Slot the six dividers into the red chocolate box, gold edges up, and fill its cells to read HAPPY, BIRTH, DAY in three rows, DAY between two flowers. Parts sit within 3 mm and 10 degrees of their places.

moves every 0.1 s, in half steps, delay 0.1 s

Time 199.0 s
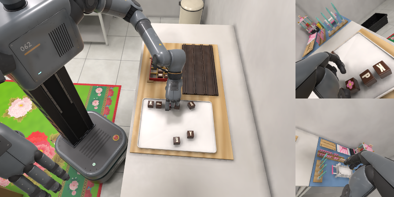C556 R444609285500600498583499444096t517487622i529606623m506607625r482607621e350617276 L521710383499600500504500600022t517480608i526428609m506457574r487460567e473653480

hold
hold
L494504499
L492508502
L492514502
L492520500
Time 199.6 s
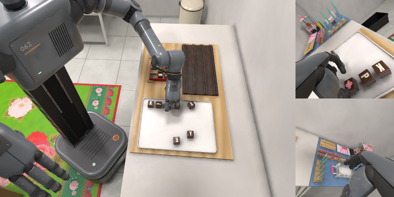C556 R444609285500600498583499444096t517487622i529606623m506607625r482607621e350617276 L521711383500600500504500600022t517480608i526428609m506457574r487460567e473653480

L492518500
L494512499
hold
hold
hold
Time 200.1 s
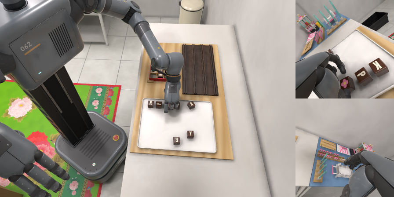C556 R443609285500600498583499444096t517487622i529606623m506607625r482607621e350617276 L520714383500600500504500600022t517480608i526428609m506457574r487460567e472654480

Lt500495500i499505500
hold
Li499505500
Li499505500
Lt500498500i499505500
Li499505500
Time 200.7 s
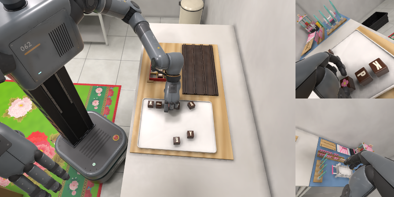C556 R443609285500600498583499444096t517487622i529606623m506607625r482607621e350617276 L520714383500600500504500600012t517475608i525436609m506457574r487460567e472654480

Lt500497499i499505499
Lt501499499i500502499
Lt501497498i500503498m500500497r500500497
hold
L496498501t500496498i499505498m500500497r500500497
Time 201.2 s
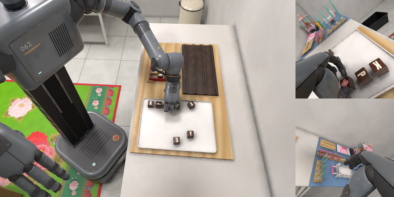C556 R444609285500600498583499444096t517487622i529606623m506607625r482607621e350617276 L520714383500600500504500600011t517474608i525436610m506456572r487460564e472654480

L496490501m500500497r500500497
L496478499
L494462499t501497499m500500497r500499498
L490460512
L483470534500498500500
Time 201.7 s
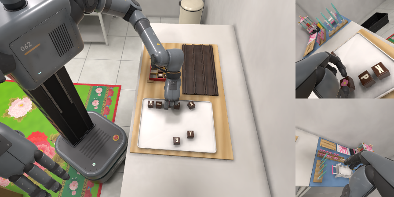C556 R444609284500600498583499444096t517487622i529606623m506607625r482607621e350617277 L520707384500600500504500600011t517474608i525436610m506456568r487459561e472651483

L476484559500496500500r500499499
L467496581502494500500
L463502592502494500500
L460502597500494500500
L462502596500494500500
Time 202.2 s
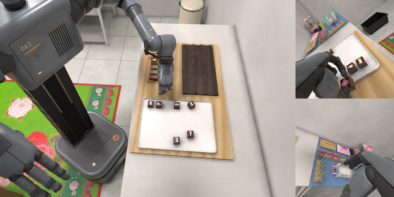C556 R444609285500600498583499444096t517487622i529606623m506607625r482607621e350617277 L512705406500600499498501600011t517474608i525437610m506456568r487458560e458639499

L462504596502492500500
L463504592
L463506584502494502500
L471510564
L482516537502498502500
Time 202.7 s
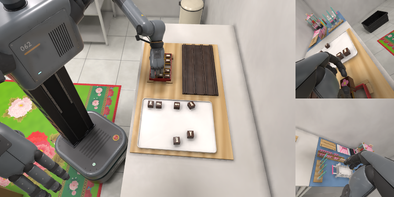C556 R443609285500600498583499444096t517487622i529606623m506607625r482607621e350617276 L504705428501600499492501600011t517474608i525437610m506456568r487458560e439629509

L491516514
L495512503
hold
L494504499
L494502499
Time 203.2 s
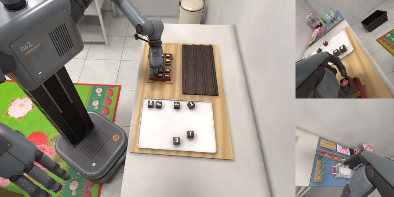C556 R444609285500600498583499444096t517487622i529606623m506607625r482607621e350617276 L504708430500600500492500600011t517474608i525437610m506456568r487458560e437629509

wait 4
L496502499
hold
hold
L496506499
L496514499500502500500
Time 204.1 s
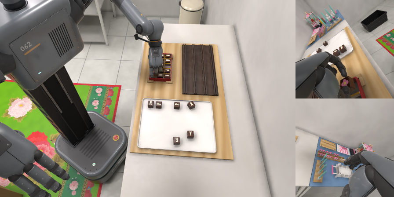C556 R443609285500600498583499444096t517487622i529606623m506607625r482607621e350617276 L504708430500600500492500600011t517474608i525437610m506456568r487458560e438630509

L494524499
L494532499500502500500
L494528501
L496518501
hold
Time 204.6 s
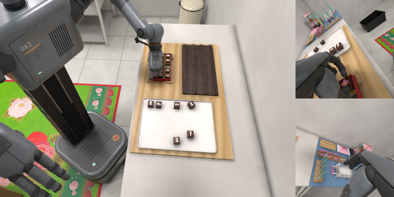C556 R444609285500600498583499444096t517487622i529606623m506607625r482607621e350617276 L504714430500600500494500600011t517474608i525437610m506456568r487458560e439632508

hold
L494502499
hold
Lt500498499i500504498
Lt500499500i500501500
Lt500501500i500499500
Lt500502500i500498500
L496500499t500503500i500497500
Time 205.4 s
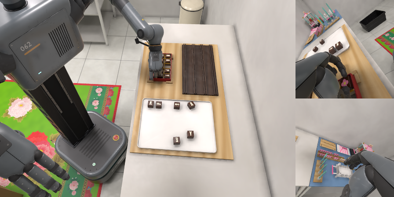C556 R443609285500600498583499444096t517487622i529606623m506607625r482607621e350617276 L503714430500600500494500600013t517475608i526435610m506456568r487458560e439632508

L496496499t500506500i501492500m500500503r500501503
L496488499i501493499m500500505r500501505
L496478491t500502499m500500505r500501505
L499472478m500500504
L504478452r500500502
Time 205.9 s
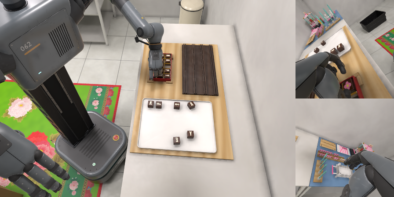C556 R443609285500600498583499444096t517487622i529606623m506607625r482607621e350617276 L504710428500600500494500600021t517480608i526428609m506457573r487459565e440631508

L506488425500498500500
L510496406
L510500397502496498500
L509502393
L509502393500498498500
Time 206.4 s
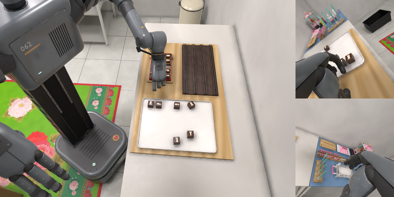C556 R444609285500600498583499444096t517487622i529606623m506607625r482607621e350617276 L507708404500600501492499600021t517480608i526428609m506457574r487459566e455642500

L509504404498498500500
L506504417498498500500
L502510444
L498514472
L496512491
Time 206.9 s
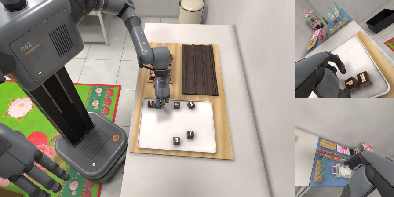C556 R444609284500600498583499444096t517487622i529606623m506607625r482607621e350617277 L510710385500600500491500600021t517480608i526428609m506457574r487459566e464653487

L496508499
hold
hold
hold
L494504499
L493508497
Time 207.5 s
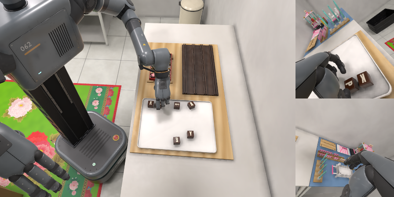C556 R444609285500600498583499444096t517487622i529606623m506607625r482607621e350617276 L510711385500600500491500600021t517480608i526428609m506457574r487459566e464653487

L493516497502498500500
L493522497
L494520499
L494512499
hold
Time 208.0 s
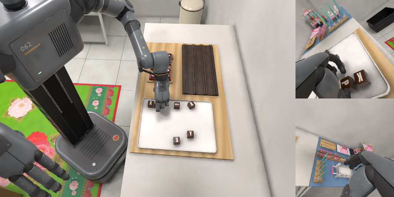C556 R444609285500600498583499444096t517487622i529606623m506607625r482607621e350617276 L509715385500600500490500599021t517480608i526428609m506457574r487459566e463655486

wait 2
Lt500495500i499505500
hold
Li499505500
L496502499t500498500i499505500
Li499505500
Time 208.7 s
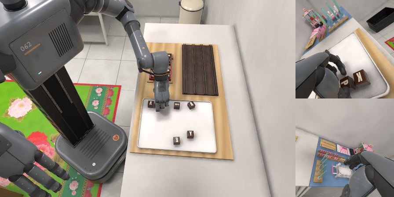C556 R444609285500600498583499444096t517487622i529606623m506607625r482607621e350617276 L509715385500600500490500599014t517475608i526433609m506457574r487459566e463655486

Lt500498500i499505500
Lt500499500i500501500
Lt501499499i500502499r500500499
Lt501498498i500502498m500500497r500500497
Lt501496498i500504498
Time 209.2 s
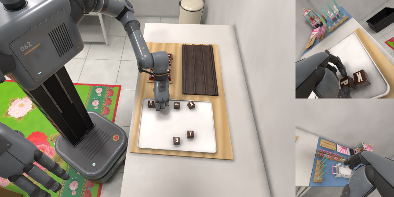C556 R443609285500600498583499444096t517487622i529606623m506607625r482607621e350617276 L509715385500600500490500599012t517474608i525436609m506457574r487459565e463655486

L496498499t500497499m500500497r500500497
L496492499m500500497r500500497
L496478499m500500497
L494462501502498500500
L496460511502484500500m500499498r500499498e496492509
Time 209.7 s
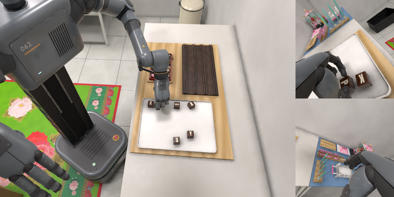C556 R444609285500600498583499444096t517487622i529606623m506607625r482607621e350617276 L509710385500600501489499599011t517474608i525436609m506457569r487459561e464653487

L501470524500464498500
L503484540500442498500
L504496554500420500500
L506502564500408500500
L508504566502404498500
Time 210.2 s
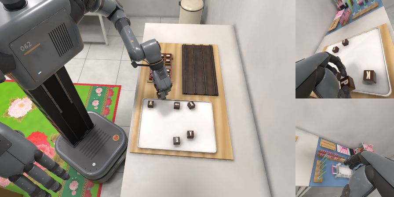C556 R443609285500600498583499444096t517487622i529606623m506607625r482607621e350617277 L512705397499600500435500576012t517474608i525436609m506456567r487458559e444660490

L510504565502402498500
L508504566502402498500
L509504568502402500500
L509504568502402500500
L510504565502402500500
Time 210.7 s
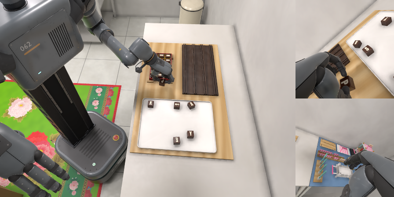C556 R443609285500600498583499444096t517487622i529606623m506607625r482607621e350617276 L516705416499600499400499495012t517474608i525436609m506456567r487458559e424672476

L510504565502402500500
L510502565504404499500e528536422
L508502566504404499500e549528434
L510502565502402500500e566522446
L512500565502402500500e573518441
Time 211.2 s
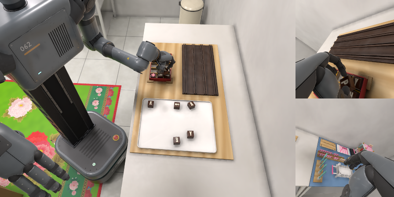C556 R443609285500600498583499444096t517487622i529606623m506607625r482607621e350617276 L520705437500600499451499413012t517474608i525436609m506456567r487458559e427680459

L512500563502408500500e569516423
L510502555502416500500e559514387
L505508540502434500500e550506384
L498516519500462502500e541498425
L497516507500484502500e534498468
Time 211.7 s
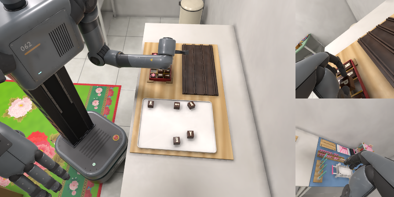C556 R444609284500600498583499444096t517487622i529606623m506607625r482607621e349617277 L522707448499600499507499400012t517474608i525436609m506456567r487458559e435682435

L498512500
L498508498502500500500
hold
hold
hold
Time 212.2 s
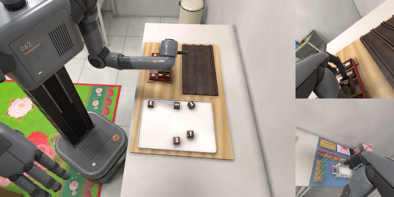C556 R444609285500600498583499444096t517487622i529606623m506607625r482607621e350617276 L523708448499600500509500400012t517474608i525436609m506456567r487458559e435682434

L496500499
hold
L500502498498500498500
L501504496496502499500
L501506496496502499500
L499514496e527498510
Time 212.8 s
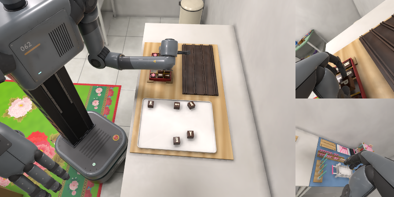C556 R444609285500600498583499444096t517487622i529606623m506607625r482607621e350617276 L523709448500600498508498400012t517474608i525436609m506456567r487458559e435682433

L498524498e526498523
L496526501e524500525
L496518501
L496510499
hold
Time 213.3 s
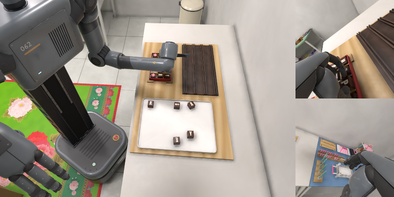C556 R444609285500600498583499444096t517487622i529606623m506607625r482607621e350617276 L524714448500600497508497400012t517474608i525436609m506456567r487458559e435683437

hold
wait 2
Lt500499499i500502499
Lt500501500i500501500
Li500499500
Lt500502500i500498500
